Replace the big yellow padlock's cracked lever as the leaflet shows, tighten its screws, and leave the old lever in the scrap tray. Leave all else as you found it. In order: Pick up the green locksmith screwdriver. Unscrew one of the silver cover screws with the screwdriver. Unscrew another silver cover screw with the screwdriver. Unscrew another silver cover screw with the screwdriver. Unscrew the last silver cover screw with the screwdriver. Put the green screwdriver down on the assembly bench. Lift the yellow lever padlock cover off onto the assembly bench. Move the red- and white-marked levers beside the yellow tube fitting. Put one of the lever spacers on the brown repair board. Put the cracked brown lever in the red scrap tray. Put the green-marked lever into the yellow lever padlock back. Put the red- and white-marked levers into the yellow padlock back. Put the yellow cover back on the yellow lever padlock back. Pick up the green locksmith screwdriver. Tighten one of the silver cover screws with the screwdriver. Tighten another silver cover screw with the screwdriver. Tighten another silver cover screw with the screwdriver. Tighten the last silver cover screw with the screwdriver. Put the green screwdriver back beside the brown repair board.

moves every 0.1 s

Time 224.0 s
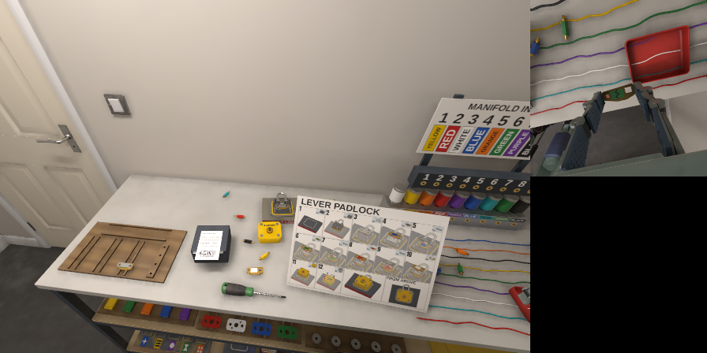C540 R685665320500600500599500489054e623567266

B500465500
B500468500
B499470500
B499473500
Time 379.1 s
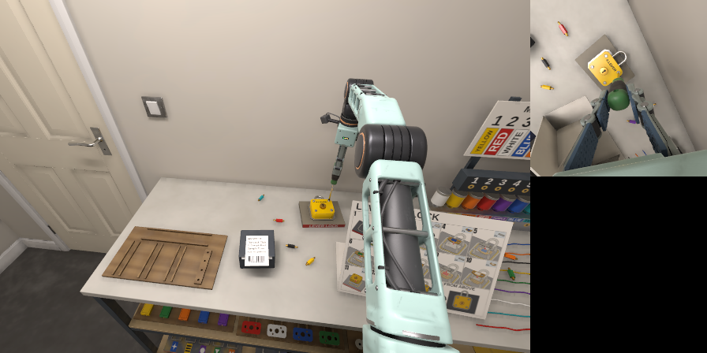C540 R568632423501600506546494588031e551557333

R500502501500554503500
R500502500500554504500
R500502500500554504500
R500501500500554503500
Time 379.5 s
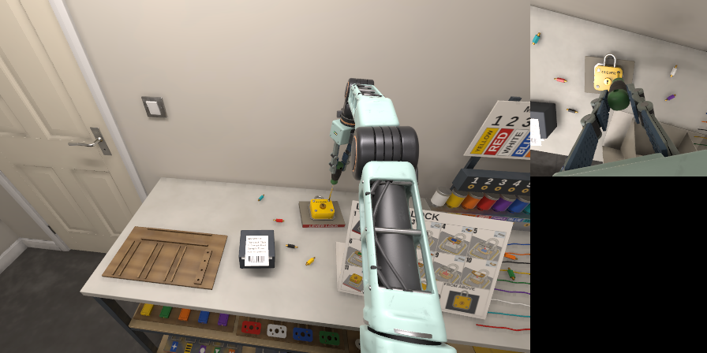C540 R569632423501600506596498527031e549558333

R499501500500554503500
R500501500500555503500
R500501501500553503500
R500501501500554503500
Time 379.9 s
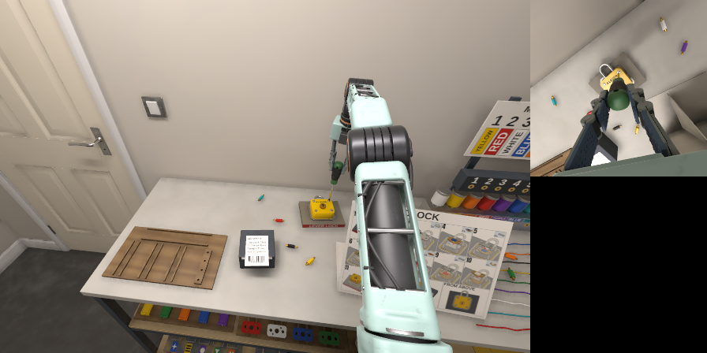C540 R568632423501600506585502448031e547558334

R500501500501553503500
R500501500501554503500
R500501501500554503500
R500501501500554503500
